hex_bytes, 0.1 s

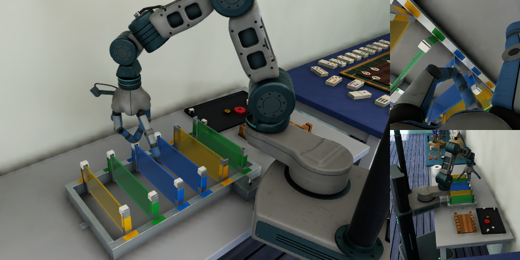R -161 564 844, 0 100 0, 78 0 63, 0, tips 0 -7 157, 115 0 145, 0 8 158, -115 0 146. Base. Camera 692, 1 54 84, 100 -2 0

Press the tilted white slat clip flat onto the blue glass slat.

7FA7FF82C800800800FFF8008187F18008008008007D17E3800800800800800800
